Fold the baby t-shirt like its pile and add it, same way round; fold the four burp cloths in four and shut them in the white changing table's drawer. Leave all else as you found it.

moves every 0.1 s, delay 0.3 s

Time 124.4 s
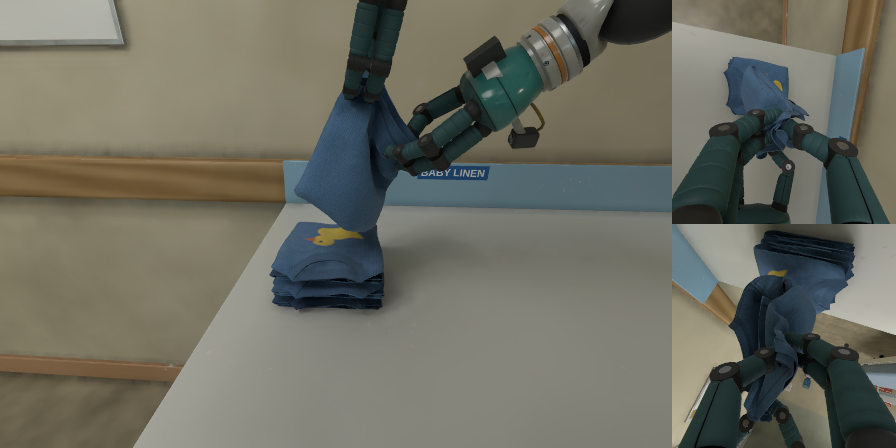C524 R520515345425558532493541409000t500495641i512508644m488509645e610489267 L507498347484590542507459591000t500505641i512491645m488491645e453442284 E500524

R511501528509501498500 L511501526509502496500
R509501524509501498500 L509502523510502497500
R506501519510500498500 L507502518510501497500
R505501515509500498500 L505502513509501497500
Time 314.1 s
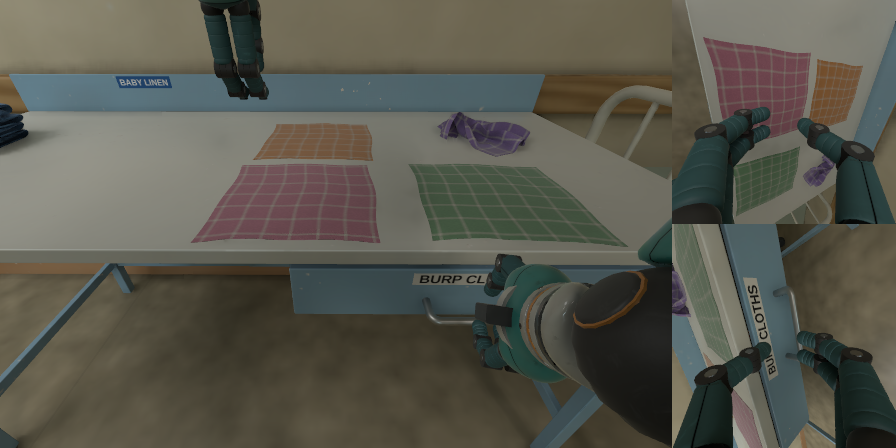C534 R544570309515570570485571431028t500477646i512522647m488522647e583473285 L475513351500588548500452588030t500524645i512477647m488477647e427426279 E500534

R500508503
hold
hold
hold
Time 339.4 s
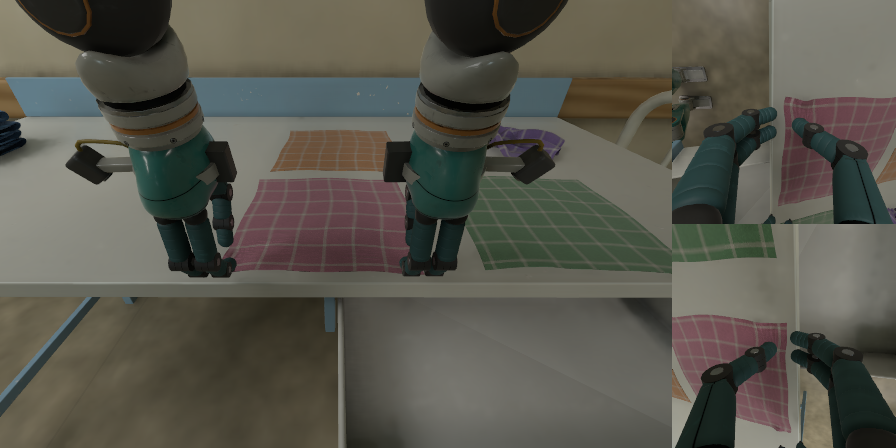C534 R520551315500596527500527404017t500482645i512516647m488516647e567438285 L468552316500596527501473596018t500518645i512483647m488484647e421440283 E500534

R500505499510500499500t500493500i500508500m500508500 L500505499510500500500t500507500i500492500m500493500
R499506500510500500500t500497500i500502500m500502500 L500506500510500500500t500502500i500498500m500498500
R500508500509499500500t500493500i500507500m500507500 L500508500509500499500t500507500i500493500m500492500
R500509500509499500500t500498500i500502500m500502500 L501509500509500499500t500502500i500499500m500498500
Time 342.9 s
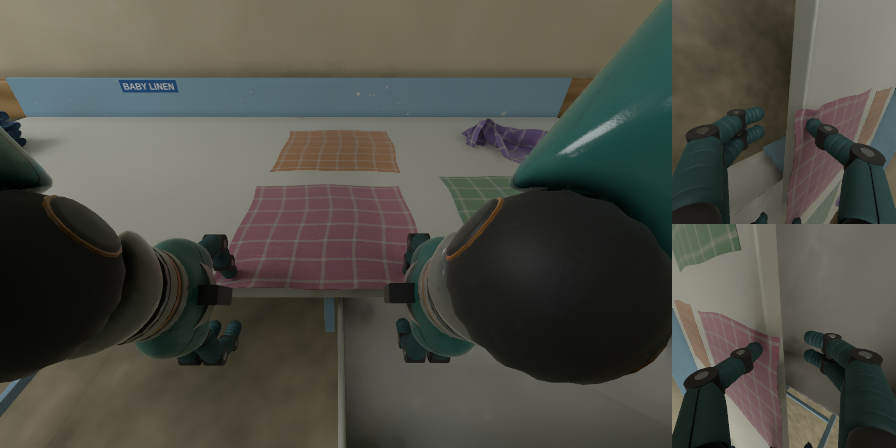C534 R520565310500576565499565424044t500468645i512529646m488529646e567464289 L468565310500576564500436576046t500533645i512470646m488470646e421465287 E500534

Ri500499500 Li500500501m500501500
Rt500502500m500499500 L500500500t500498500i500501500
R500499501t500506499i500496500m500496500 Lt500494499i500504499m500504499
Rt500501500i500499500m500500501 L500499501t500495500i500504500m500503500
R500498500t500504500i500497500m500497500 L500498501m500503500
R500498500i500496500m500496500 Lt500496501i500503501m500503501
R500498501t500505500i500495500m500495500 L500499501t500496500i500503500m500504500
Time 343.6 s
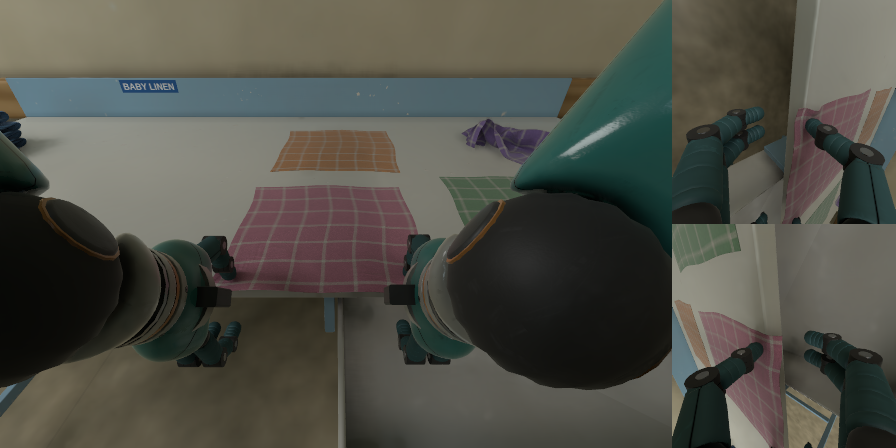C534 R520565309500576565499565424044t500469645i512530646m488530646e567464288 L468565309500576564500436576044t500532645i512471646m488471646e421465286 E500534

R500499502t500505500i500496500m500495500 L500498502t500495500i500504500m500504500
R500499502t500501500i500500501m500499500 L500498502t500499500i500501500m500501500
R500498502t500504499i500497499m500497499 L500499502t500496499i500504499m500503499
R500498503t500504500i500496500m500496500 L500498502t500496500i500504500m500504500
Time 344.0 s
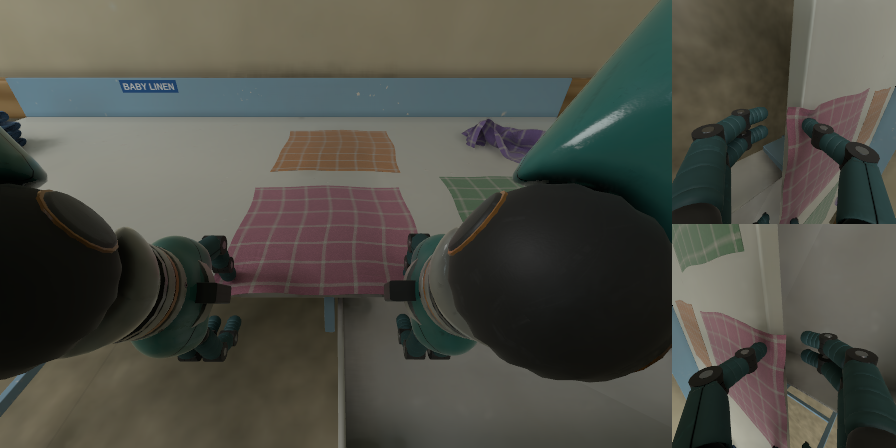C534 R520564309500576565499565424036t500473645i512525646m488526647e567464288 L468564310500576564500436576036t500528646i512475647m488475647e420464286 E500534

R500498503i500495500m500495500 L500498503t500495500i500505500
R500498502t500503501i500496501 L500498502t500496500i500504500m500504500
R500498501t500504500i500495500m500496500 L500497501t500495500i500505500m500504500
R501497500t500505500i500495500m500495500 L500497501t500495500i500505500m500504500
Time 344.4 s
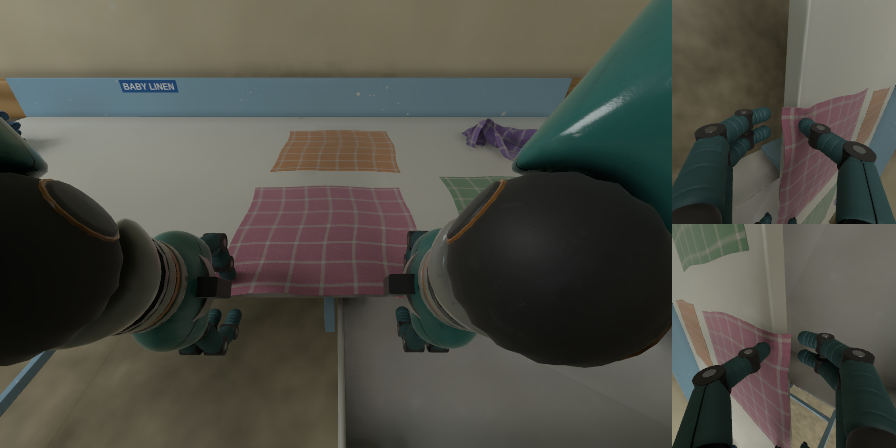C534 R520563310500576564500564424028t500477645i512522646m488522646e567463288 L468564311500577564500436577029t500524645i512479646m488479646e420464286 E500534

R501497500t500505500i500494500 L500497501t500495500i500505500m500504500
R500497501t500505500i500495500m500495500e498494500 L500497501t500495500i500505500m500504500
R499496501t500505500i500495500m500495500 L499496501t500495500i500505500m500504500
R499496501t500505500i500494500m500495500 L499496501t500495500i500505500m500504500
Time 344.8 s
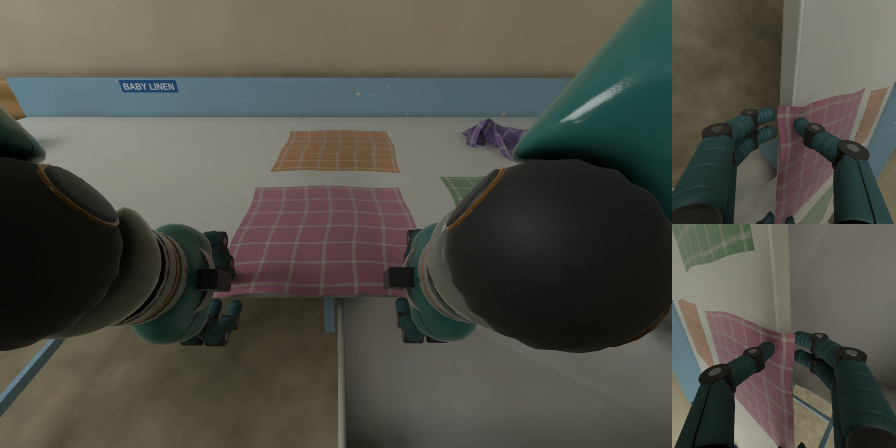C534 R520562311500576565499565424018t500482645i512517647m488517646e568462288 L468563311500577564500436577018t500518645i512484647m488483646e420463286 E500534

R500494500498500500500t500505500i500494500m500495500 L500494500498500500500t500495500i500505500m500504500
R501490498495500500500t500505500i500494500m500495500 L500490498496500500500t500495500i500505500m500504500e500484499
R500486496494500500500t500505500i500494500m500495500 L500486496494500500500t500495500i500505500m500504500
R500485495493500500500t500505500i500494500m500495500 L500485495493500500500t500495500i500505500m500504500
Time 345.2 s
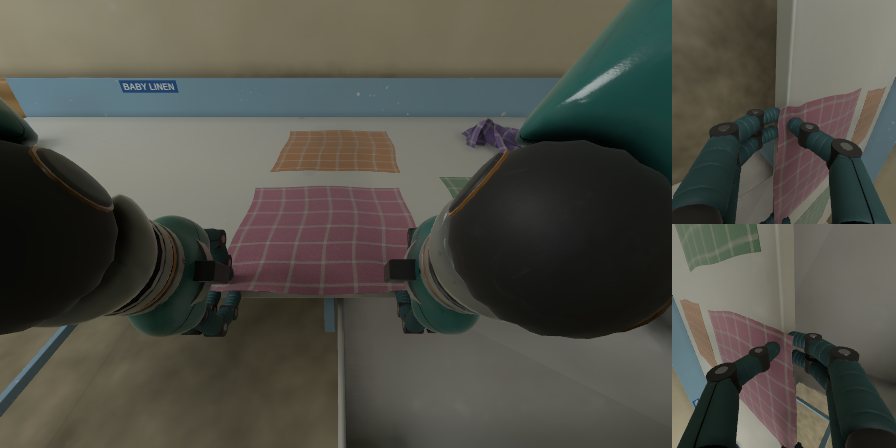C534 R520561311500576565500565424006t500488645i512511647m488512647e567460288 L468561312500576564500436576007t500512645i512490647m488488646e419461286 E500534

R500486496493500500500t500505500i500494500m500495500 L500486496493500500500t500495500i500505500m500504500
R500487497493500500500t500506500i500495499m500494500e503480496 L500487496493500500500t500495500i500505499m500505500
R500491497495500500500t500503499m500497499 L500490497495500500500t500495499i500505499m500505500
R500495499t500508496i500492496m500493497 Lt500498499m500506500
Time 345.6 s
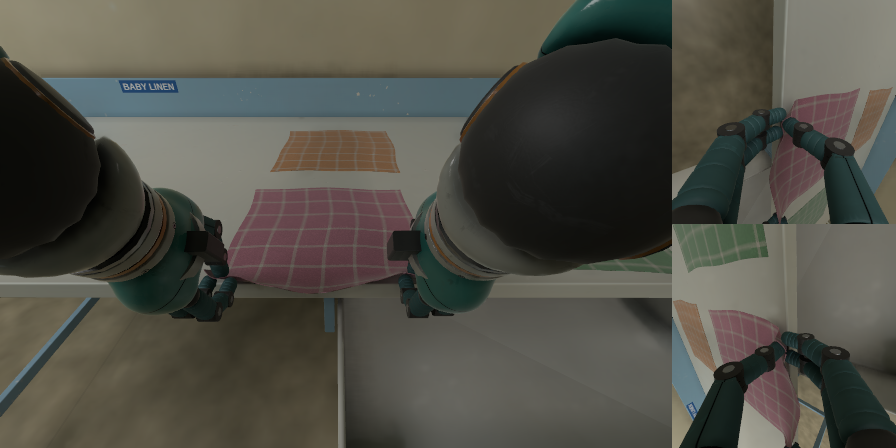C534 R520555310500581558500558419000t500493646i512505647m488506647e570453287 L468556310500581558500442581000t500507646i512495647m488492646e418453285 E500534

Rt500513494i500489495m500490495 Lt500495498i500505498m500503499
Rt500514493i500488494m500489495 Lt500490496i500508497m500506497
R500500500 Lt500486494i500511495m500508495
Lt500485493i500512494m500510495
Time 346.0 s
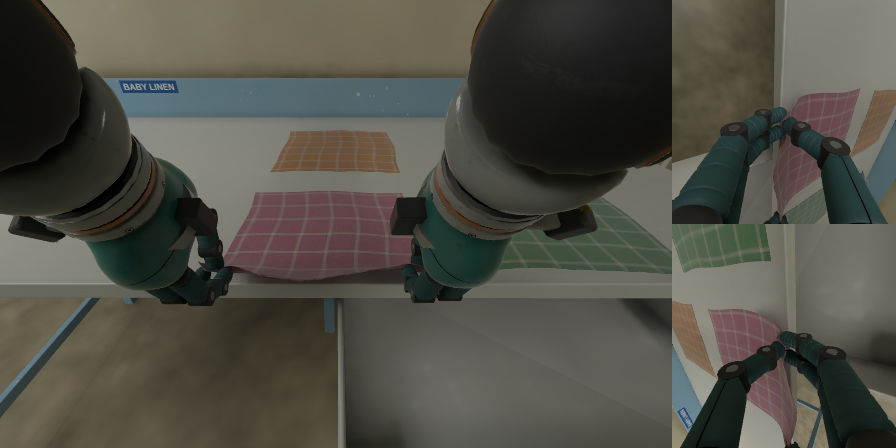C534 R520552309500585552500552415000t500494647i512504648m488505648e571447286 L468552309500585552500448585000t500506647i512495648m488494648e417448284 E500534

hold
Lm500509496
hold
R500498499499500500500 L500498498498500500500
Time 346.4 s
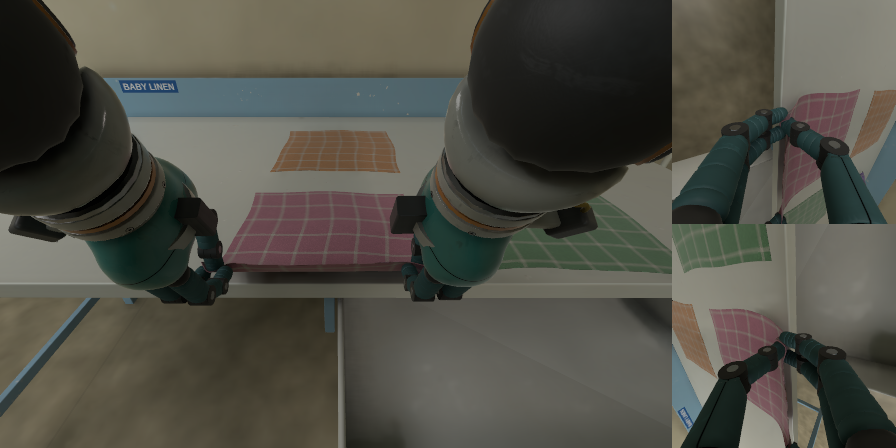C534 R520551309500585552500552415000t500496646i512503648m488504647e571447286 L468552309500585552500448585000t500504646i512497648m488496647e417448284 E500534

R500493495496500500500 L500493495496500501500
R499489492494500500500 L500489493494500500500e501482496
R499487491493500500500 L500487491494500500500
R499487491493501500500 L500487491493500500500
R499487491493501500500e502483494 L500486491493500500500
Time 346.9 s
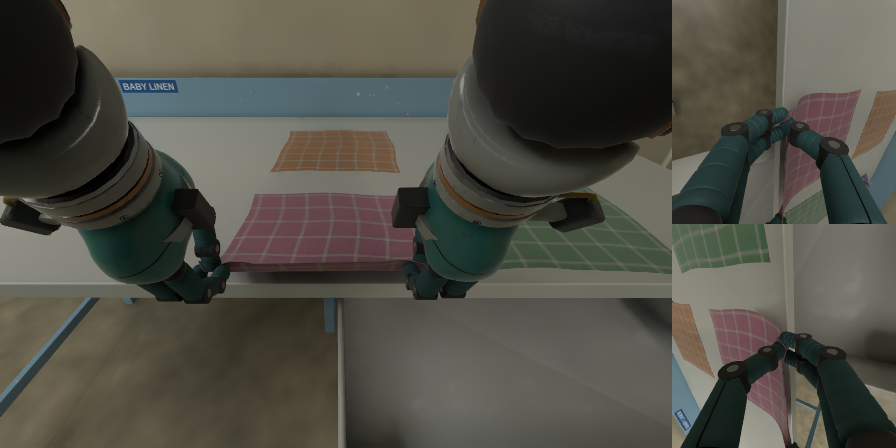C534 R520549307500587549500549413000t500496646i512503648m488504647e571445286 L468550307500587549500451587000t500504646i512497648m488496647e417446283 E500534

R500488492493500500500e502483494 L500487492493500500500
R500488494493500500500e503484494 L500488494493500500500
R500490495493500500500e503488495 L500490495493500501500
R500489497494500500500e503488495 L500489497494500501500
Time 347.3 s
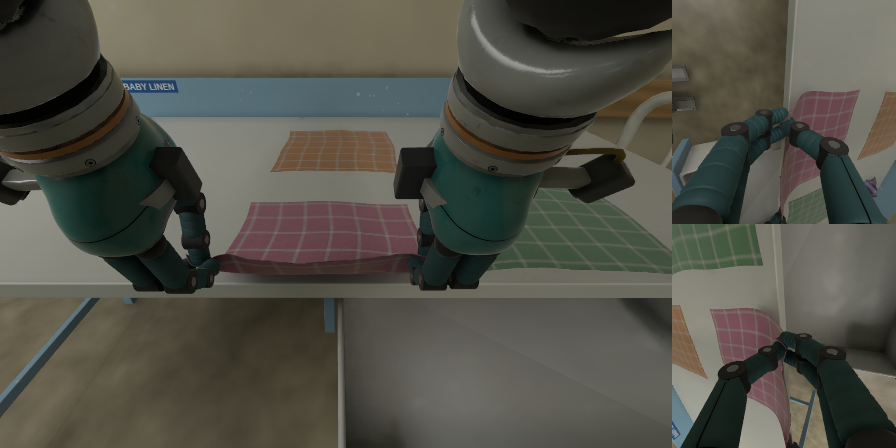C534 R519544303500592540500540408000t500496646i512503648m488504647e573439283 L468544303500592540500460592000t500504646i512497648m488496647e417438281 E500534

R500491497493500500500 L500491498493500500500
R500492498493500500500 L499492499493500500500
R500491501493500500500 L500491501494500500500
R500492505493500500500 L500491505494500500500e502491496
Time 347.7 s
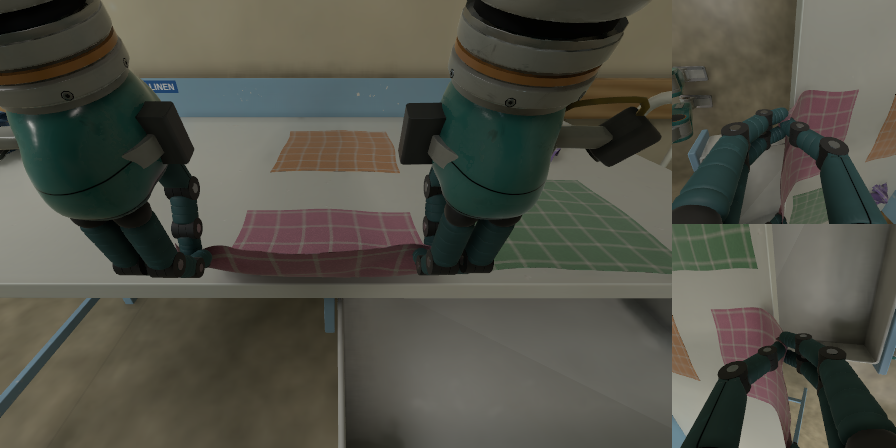C534 R520539301500595531500531405000t500496646i512503648m488504647e574432281 L468539301500595531500469595000t500504646i512497647m488496647e417431278 E500534

R500492510493500500500 L500492510493500500500
R500491515493500500500 L500492515493500500500
R500492519494500500500 L500492519493500500500
R500492521494500500500 L500492521493500500500
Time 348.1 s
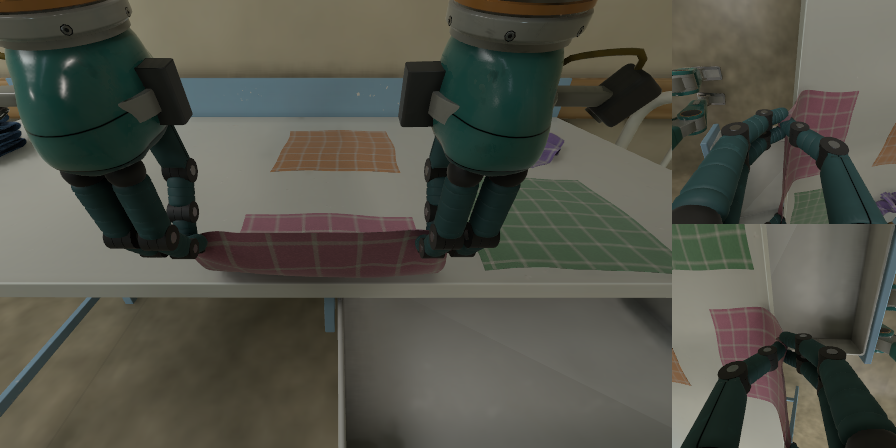C534 R520535302500598521500521402000t500496646i512503648m488504647e576430280 L468535302500598521500479598000t500504646i512497647m488496647e416427276 E500534

R500493520493500501500 L500492521494500500500
R500493518493500501500 L501493519494500500500
R500495513495500500500 L501495514495500500500
R500498506e496500501
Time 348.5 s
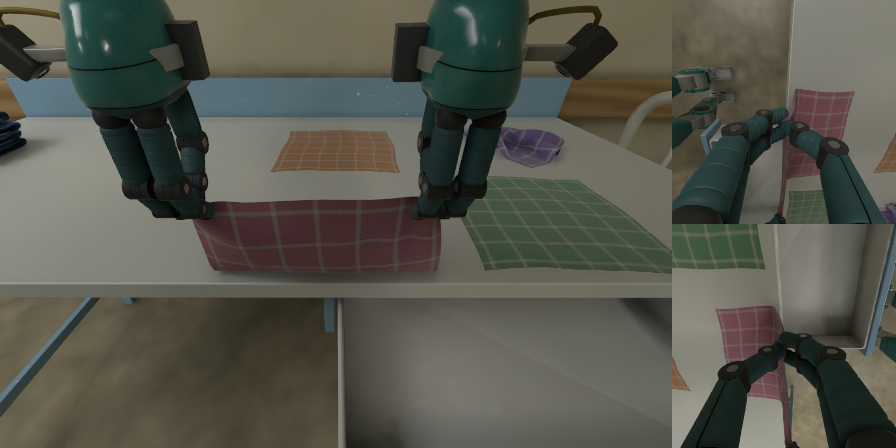C534 R520532310500599511500511401000t500496646i512503648m488504647e578432280 L468532310500599511500489599000t500504646i512497647m488496646e416428276 E500534

hold
R500499500500500500500
R500500500 L500500500
hold
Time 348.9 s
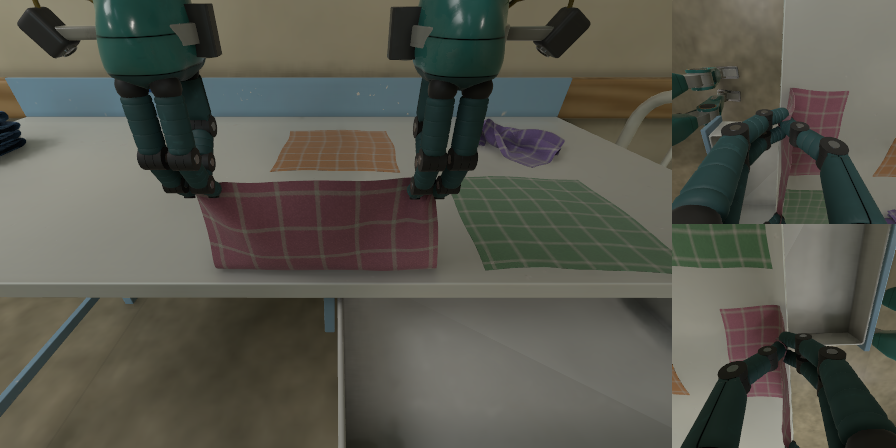C534 R520530314500600505500505400000t500496646i512503648m488504647e577434281 L468530315500600505500495600000t500504646i512497647m488496646e416431278 E500534

hold
hold
hold
hold
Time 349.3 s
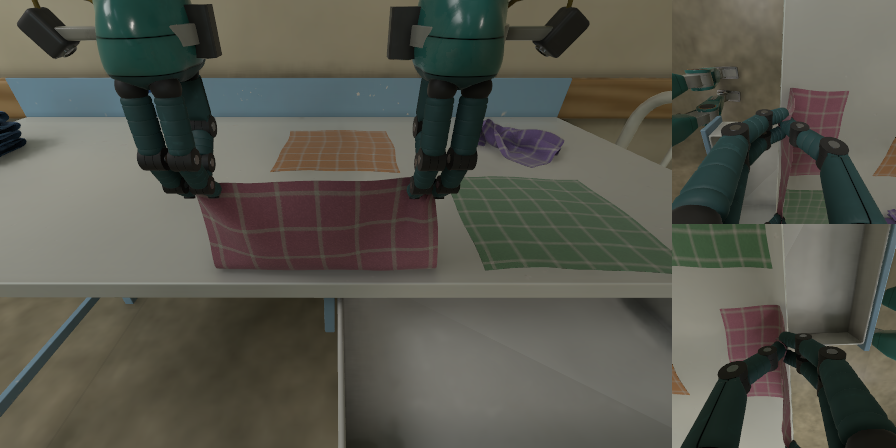C534 R520530314500600505500505400000t500496646i512503648m488504647e577434281 L468530315500600505500495600000t500504646i512497647m488496646e416431278 E500534

hold
R500502507499500500500 L500502508499500500500
R501503514498500500500 L501504516498500500500
R501505518498500500500 L501505521497500500500
R501505519498500500500 L501505522497500500500
R501506519498500500500 L501506521
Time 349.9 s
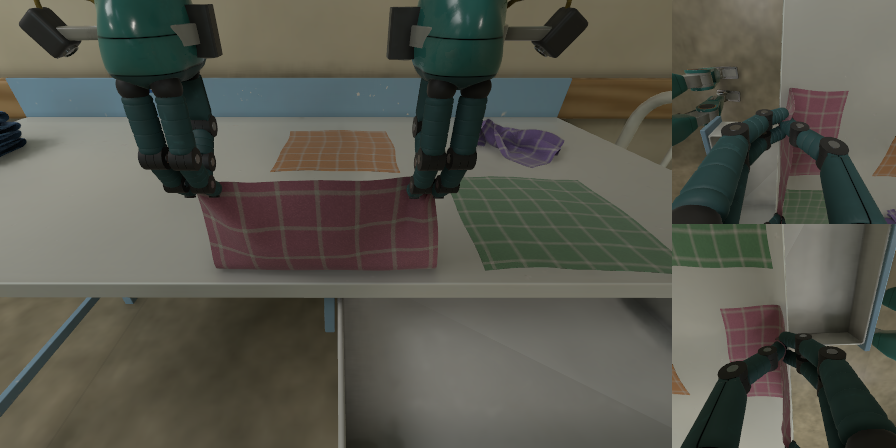C534 R520530316500600505500505400000t500496646i512503648m488504647e577435282 L468530316500600505500495600000t500504646i512497647m488496646e416432278 E500534

R501507519498500500500 L501507521499500500500
R501509519 L501509520499500500500
R501512519 L501512520
R501515519 L501514520
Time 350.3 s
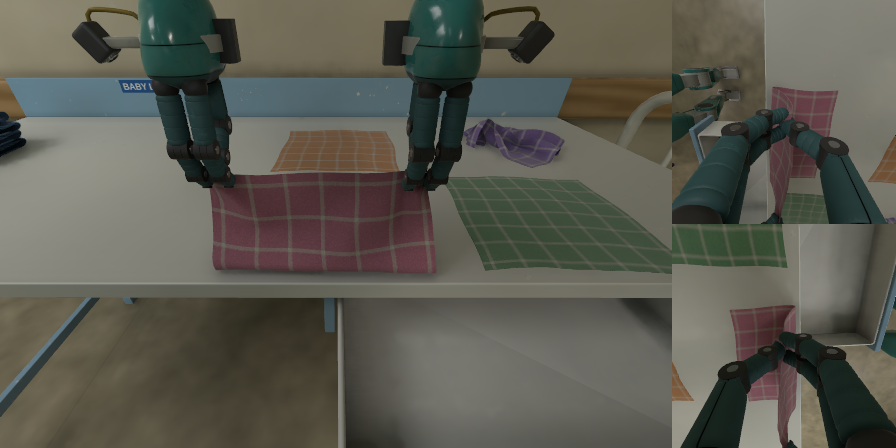C534 R520533323500600501500501400000t500496646i512503648m488504647e575440284 L469533325500600501500499600000t500504646i512497647m488496646e420438282 E500534

R501516519 L501517519
R501518518 L501518518
R501519518 L501519517
R501520517 L501520517
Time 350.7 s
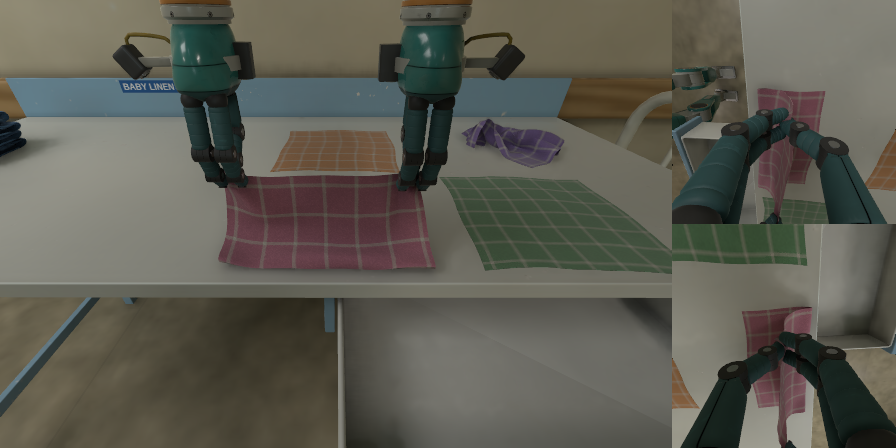C534 R520538332500600500500500400000t500496646i512503648m488504647e571448286 L469538334500600500500500600000t500504646i512497647m488496646e424446285 E500534

R500520517 L501521517
R500520515 L500520516
R500518513 L500518513
R500514509 L500515509
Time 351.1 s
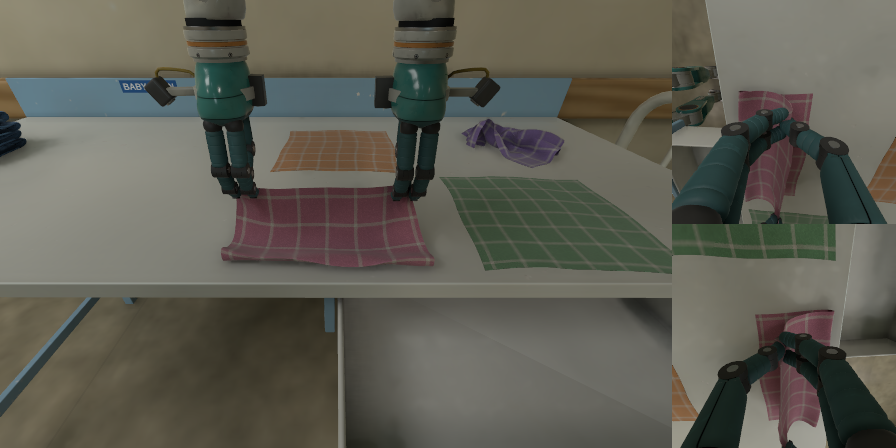C534 R521546340500600500500500400000t500496646i512503648m488504647e566457288 L469546342500600500500500600000t500504646i512497647m488496646e430455288 E500534

R500512506 L500513506
R500510504 L501510504
R500508503 L501508503
L500505502
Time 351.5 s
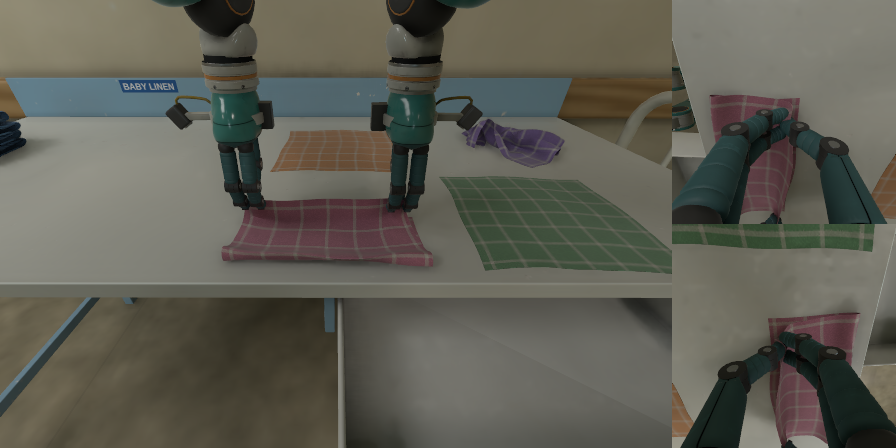C534 R521554345500600500500500400000t500496646i512503648m488504647e561466289 L469554347500600500500500600000t500504646i512497647m488496646e435465289 E500534

hold
R500500500
hold
Ri500489495 L500500500t500488493i500510495
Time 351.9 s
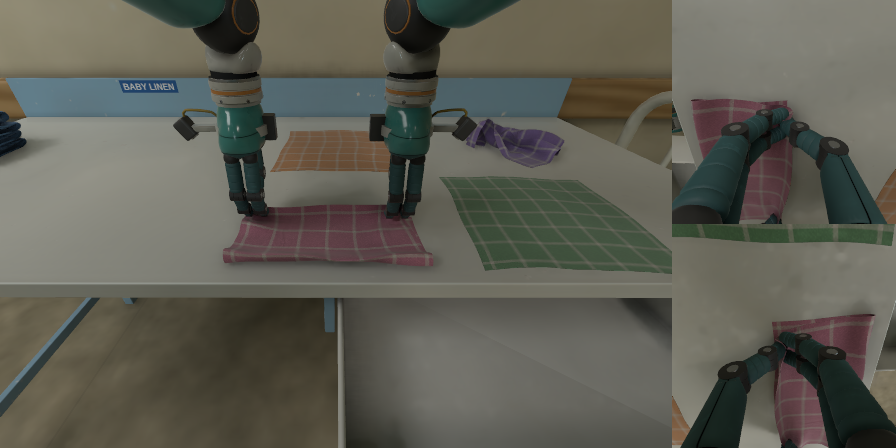C534 R521557347500600500499500400000t500496646i512503648m488504647e559469289 L470557349500600500500500600000t500504646i512497647m488496646e437468289 E500534

Rt500508496i500494497m500495497 L500500499t500492496i500506497m500504498
Rt500502498i500498498m500498498 Lt500498497i500501498m500501499
Rt500490499i500511499m500510499 L500500499t500510499i500489499m500490500
Rt500497500i500504499m500503500 Lt500504500i500496500m500497501
Rt500489500i500512499m500511500 L500500499t500511500i500488501m500489501
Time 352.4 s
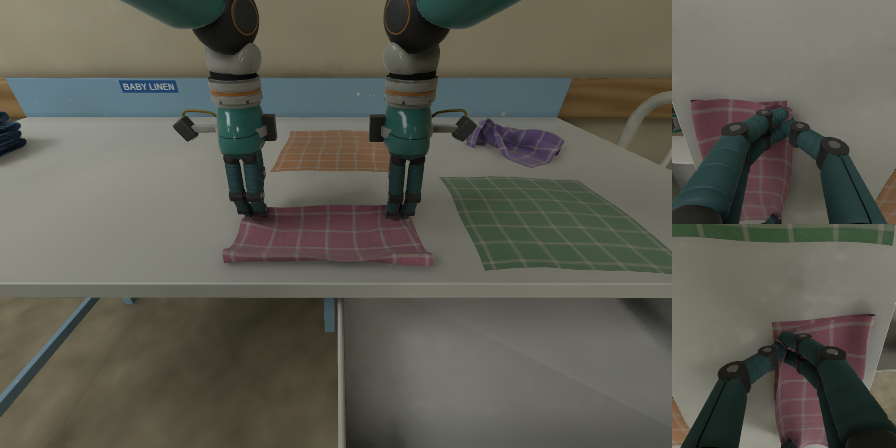C534 R521557347500600500499500400000t500495646i512503648m488504647e559469289 L470557349500600500500500600000t500504646i512497647m488496646e437468289 E500534

Rt500495500i500505500m500505500 Lt500505500i500495500m500495500
Rt500489500i500510500m500510500 L500500499t500510500i500490500m500490500
R500499501t500496500i500504500m500504500 L500499499t500503500i500497500m500497500
R500494501t500490500i500510500m500510500 L500493500t500509500i500490500m500490500
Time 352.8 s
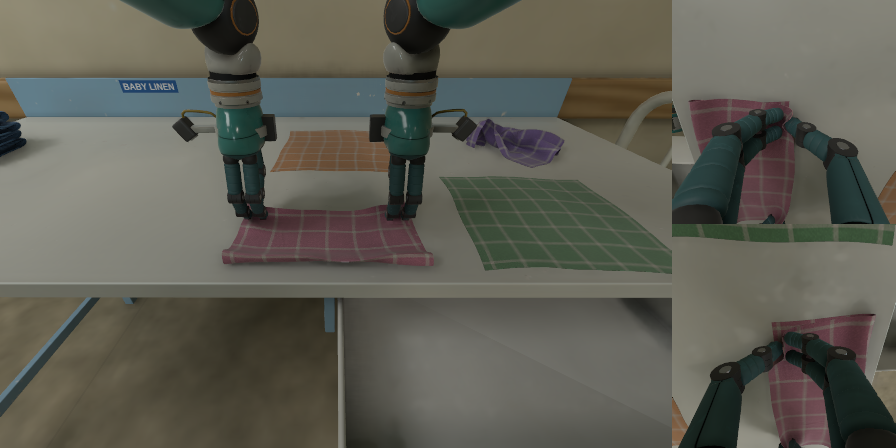C534 R521557347500600500499500400003t500489645i512510646m488510646e559469289 L470557348500600500500500600004t500511646i512490647m488490647e437468289 E500534

R499488501m500508500 L500488501t500508500i500492500m500492500
R500485502 L500485501
R499486501500498500500t500497500i500504500m500504500 L500486500t500502500
R496490499499492500500t500490500i500511500m500510500 L496490496502500500500t500502500i500498500m500498500
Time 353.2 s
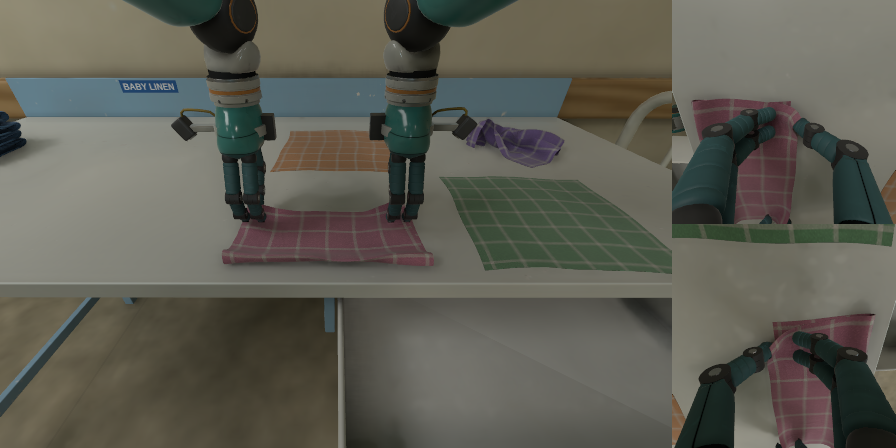C534 R521556347500600500499500400022t500480645i512518646m488518646e559469289 L469556348500600500500500600021t500520646i512482647m488482647e436467289 E500534

R493495497499485500500t500482500i500518500m500518500 L493494490504500500500i500498500e483478498
R490497496500482500500t500476500i500524500m500524500 L490496486505500500500
R490497496500481500500t500474500i500526500m500527500 L490496485505500500500
R490497496500481500500t500481500i500520500 L490496484504500500500
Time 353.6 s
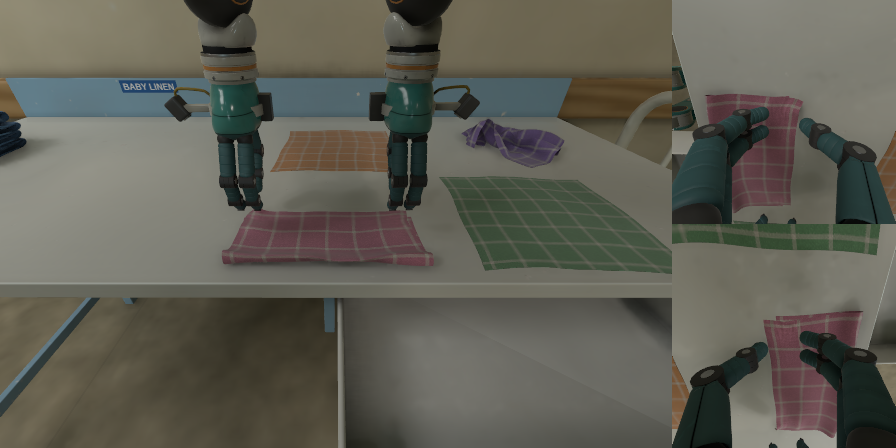C534 R520550347500600500505500400038t500472645i512527646m488527646e559465289 L469551348500600502500498600034t500526646i512475647m488475647e433462289 E500534

R489497495500481500500 L489496484504500500500
R488497495499481500500 L489495484504500500500
R488497495499482500500i500501500m500502500 L489495483505500500500
R489497495500482501500 L488496483505500500500
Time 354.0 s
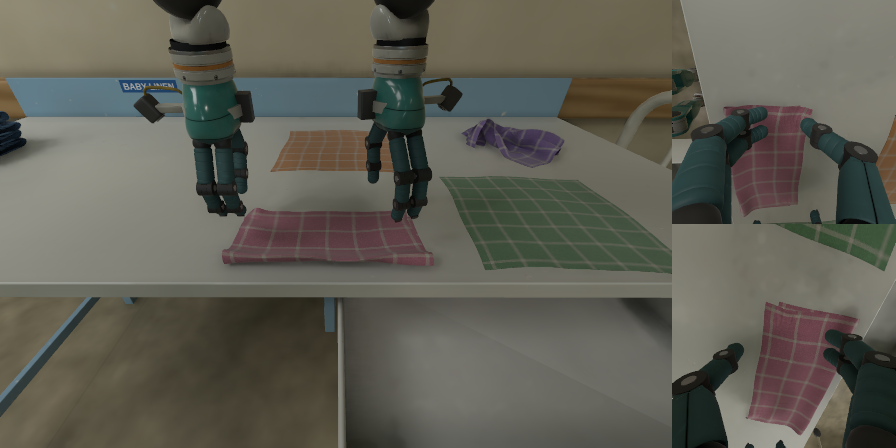C534 R516549345500600500532500405096t500443646i512556647m488556647e558464289 L465549341500600509500491600036t500527646i512474647m488474647e425452287 E500534

R489496495500481501500 L488495482504500500500
R489496495500481500500 L489495482504500500500
R488497494500482500500 L489496482504500500500e485488490
R488497495500482500500 L488496483504500500500e481493490
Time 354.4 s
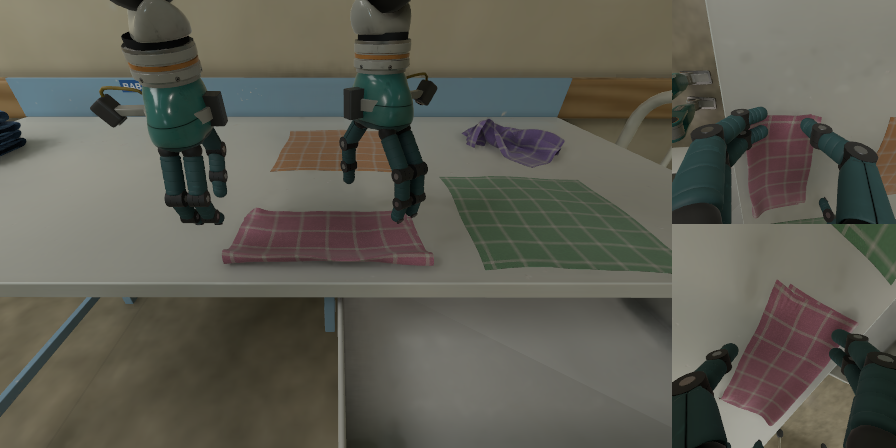C534 R511547343500600500558500418104t500439646i512560647m488560647e556464289 L460547334500599516500484599036t500527646i512474647m488474647e418444283 E500534

R488497495499481500500 L488495483505500500500e480494490
R488498495499481500500 L489496483505500500500e480497490
R489495496500482500500 L490495484505500500500e478500488
R489495495500482500500 L490495485505500500500e480500488
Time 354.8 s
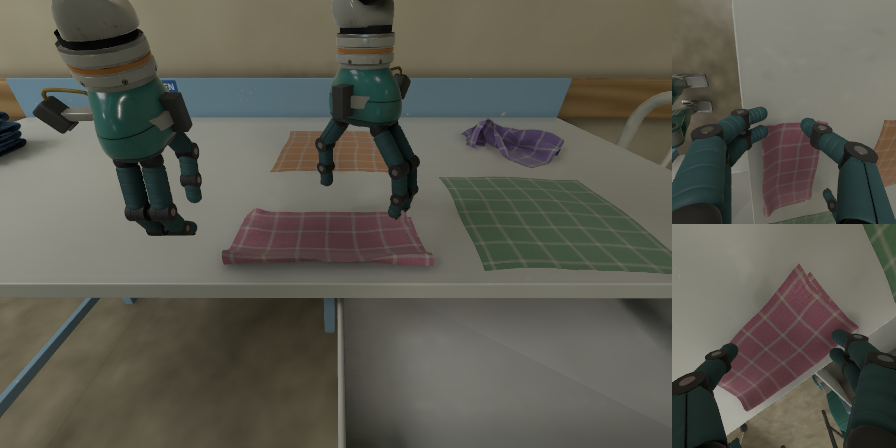C534 R506546341500600501578500438104t500439646i512560647m488560647e554463289 L455545327500597523500477597036t500527646i512474647m488474647e411438279 E500534

R490498495499481500500 L490497484504500500500e484498490
R490499495499481500500 L490497485504500500500
R491497497500482500500 L491496487505500500500
R491496497500482500500 L492496487505500500500
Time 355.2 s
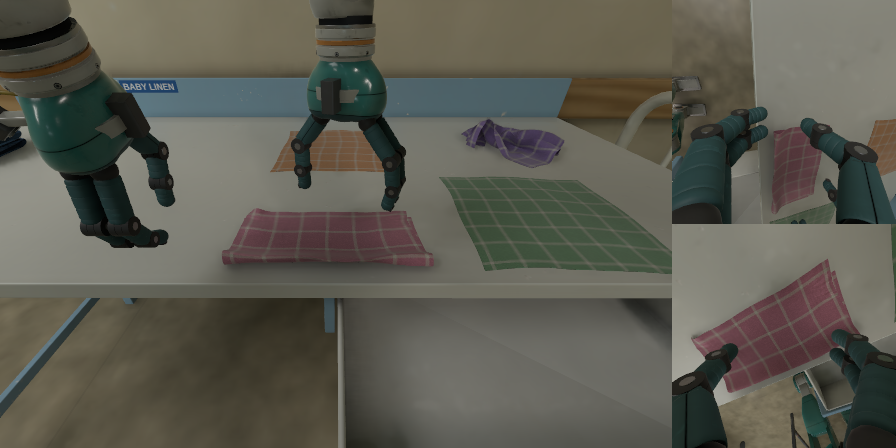C534 R501544339500600500593500462104t500439646i512560647m488560647e552463288 L450543320500595531500469595036t500527646i512474647m488474647e402438274 E500534

R492498496500483500500 L492497488504500500500
R495499497500489500500 L495498493
hold
hold
